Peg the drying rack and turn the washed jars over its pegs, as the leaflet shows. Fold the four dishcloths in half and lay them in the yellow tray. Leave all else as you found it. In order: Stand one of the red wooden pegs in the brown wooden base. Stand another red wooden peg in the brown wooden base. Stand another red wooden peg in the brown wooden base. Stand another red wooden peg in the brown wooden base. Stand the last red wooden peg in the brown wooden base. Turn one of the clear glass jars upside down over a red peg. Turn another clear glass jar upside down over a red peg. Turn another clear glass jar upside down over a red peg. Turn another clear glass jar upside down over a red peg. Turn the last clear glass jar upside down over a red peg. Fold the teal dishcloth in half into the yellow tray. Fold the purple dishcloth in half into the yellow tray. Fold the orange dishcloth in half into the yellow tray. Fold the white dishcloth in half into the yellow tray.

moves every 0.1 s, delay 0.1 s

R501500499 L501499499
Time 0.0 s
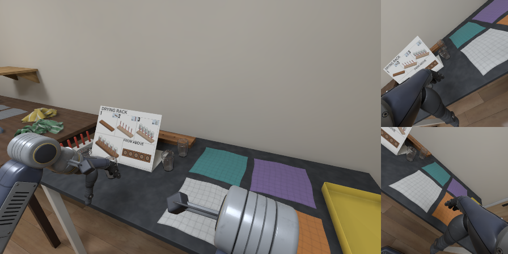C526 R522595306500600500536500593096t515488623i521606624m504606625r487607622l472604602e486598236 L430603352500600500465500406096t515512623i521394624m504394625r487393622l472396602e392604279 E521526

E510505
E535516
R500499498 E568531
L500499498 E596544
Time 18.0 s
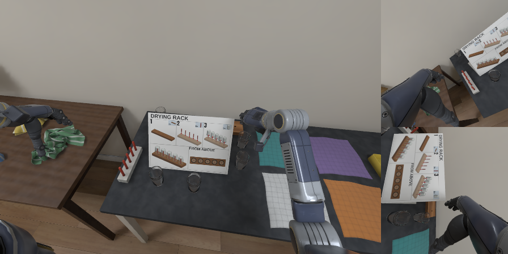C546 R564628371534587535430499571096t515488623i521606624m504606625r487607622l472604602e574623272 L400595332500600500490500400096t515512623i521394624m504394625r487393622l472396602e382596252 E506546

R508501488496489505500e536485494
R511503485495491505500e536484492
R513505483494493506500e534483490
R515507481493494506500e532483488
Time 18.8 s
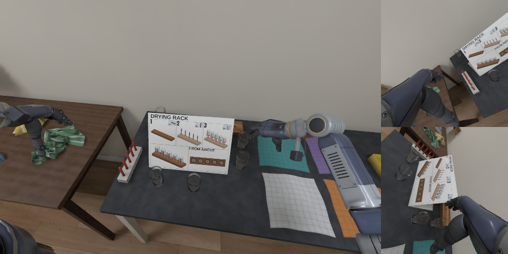C546 R573634356513596523417497556096t515488623i521606624m504606625r487607622l472604602e603610262 L400595332500600500490500400096t515512623i521394624m504394625r487393622l472396602e382597252 E506546

R519509478492502505500e520484484
R517509479492503504500e517485485
R516508479493503504500e514486486
R515508481494503504500e512488486
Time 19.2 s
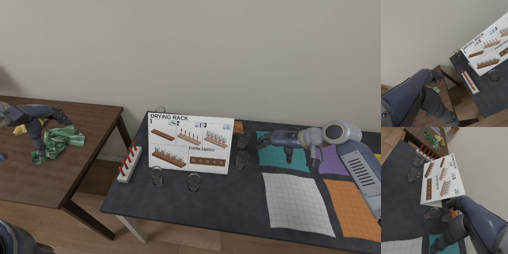C546 R580639347506599511420499559096t515488623i521606624m504606625r487607622l472604602e611604254 L400595332500600500490500400096t515512623i521394624m504394625r487393622l472396602e382596252 E506546

R513507483494504503500e510490488
R511506484495503503500e508491490
R509504487496502503500e506492492
R507503490497502502500e504494494
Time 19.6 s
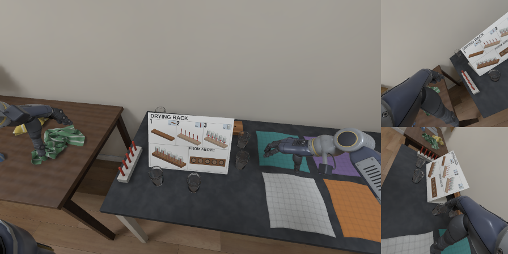C546 R586642339502600503423499563096t515488623i521606624m504606625r487607622l472604602e616599248 L400595332500600500490500400096t515512623i521394624m504394625r487393622l472396602e382596252 E506546

R505502492498502501500e503496496
R502501495
hold
hold
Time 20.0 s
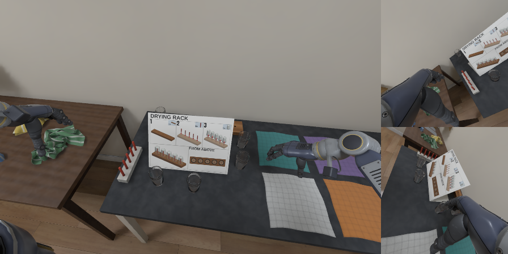C546 R587643337500600500424500565096t515488623i521606624m504606625r487607622l472604602e617597246 L400595332500600500490500400096t515512623i521394624m504394625r487393622l472396602e382596252 E506546

hold
hold
R499499499
hold
R499499499
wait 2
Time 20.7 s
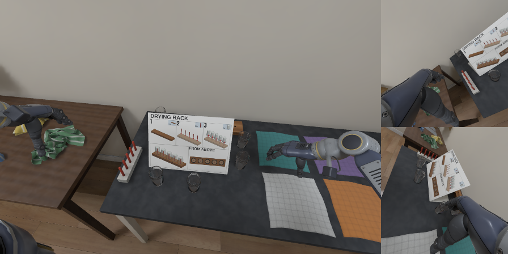C546 R587643337500600500424500565096t515488623i521606624m504606625r487607622l472604602e617597246 L400595332500600500490500400096t515512623i521394624m504394625r487393622l472396602e382596252 E506546

hold
B502499500
B508497500
B516495500
B524492500
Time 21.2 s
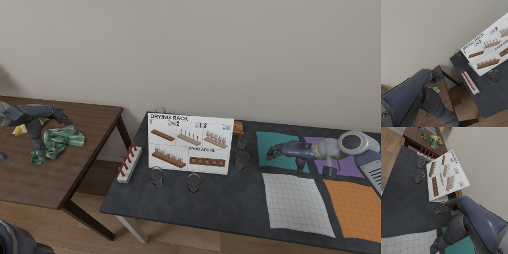C546 R587643337500600501424500565096t515488623i521606624m504606625r487607622l472604602e618597247 L400595332500600500490500400096t515512623i521394624m504394625r487393622l472396602e383596253 E506546

B532489500
B539487500
B545485500
B549484499
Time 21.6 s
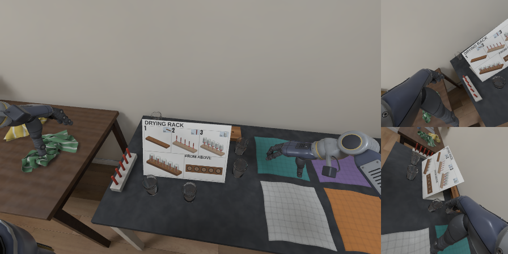C546 R587643337500600501424500565096t515488623i521606624m504606625r487607622l472604602e618597247 L400595333500600500490500400096t515512623i521394624m504394625r487393622l472396602e382596253 E506546

B552482499
B554482500
B555481500
B555481500
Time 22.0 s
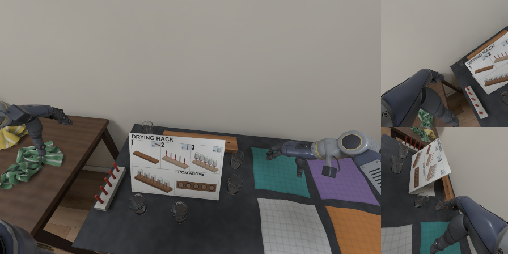C546 R587643337500600500424500565096t515488623i521606624m504606625r487607622l472604602e617597246 L400595332500600500490500400096t515512623i521394624m504394625r487393622l472396602e382596252 E506546

B553482500
B550484500
B546485500
R499498497500500500500 B540486500
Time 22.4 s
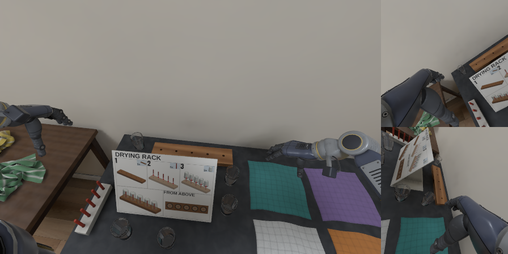C546 R587643336500600500424500565096t515488623i521606624m504606625r487607622l472604602e617597245 L400595332500600500490500400096t515512623i521394624m504394625r487393622l472396602e381596251 E506546

B534488500
B527491499
B519494499
B511497500
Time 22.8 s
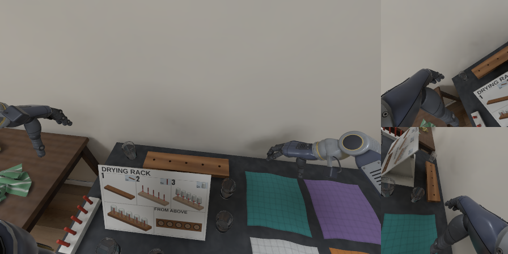C546 R587643336500600500424500565096t515488623i521606624m504606625r487607622l472604602e617597244 L400595331500600500490500400096t515512623i521394624m504394625r487393622l472396602e381596250 E506546

hold
hold
hold
hold
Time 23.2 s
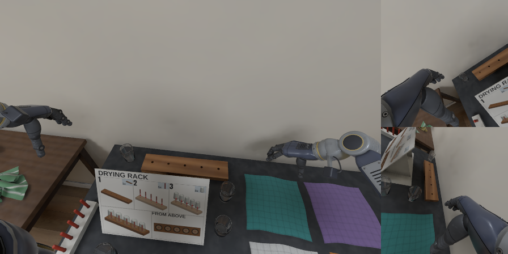C546 R587643336500600500424500565096t515488623i521606624m504606625r487607622l472604602e617597244 L400595331500600500490500400096t515512623i521394624m504394625r487393622l472396602e382596251 E506546

hold
hold
E500514
E500538
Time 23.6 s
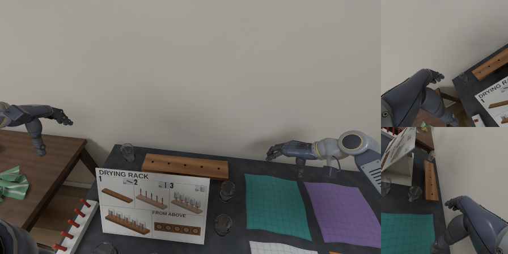C546 R587643337500600500424500565096t515488623i521606624m504606625r487607622l472604602e617597246 L400595332500600500490500400096t515512623i521394624m504394625r487393622l472396602e382596252 E506546

E500562
E500570
E500554
hold
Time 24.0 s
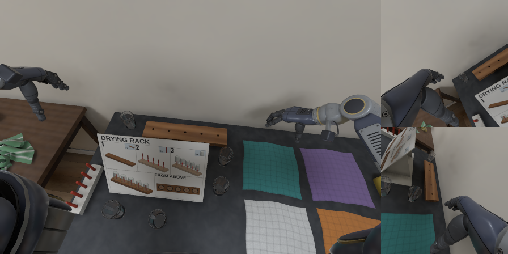C558 R587639340500600500424500565096t515488623i521606624m504606625r487607622l472604602e617593249 L400591335500600500490500400096t515512623i521394624m504394625r487393622l472396602e382592255 E506558

hold
hold
hold
hold
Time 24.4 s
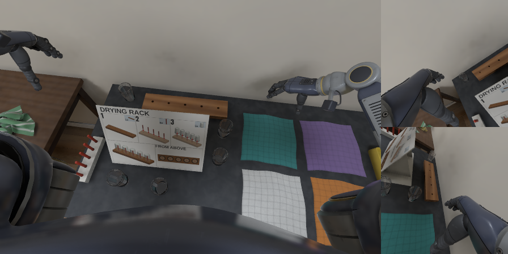C564 R587637342500600500424500565096t515488623i521606624m504606625r487607622l472604602e617592251 L400589337500600500490500400096t515512623i521394624m504394625r487393622l472396602e382591256 E506564

hold
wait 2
Li501500500r500513502l500503502
Li502500500m501500500r500540494l502524507
Li502500500m502500500r502561468l506556494
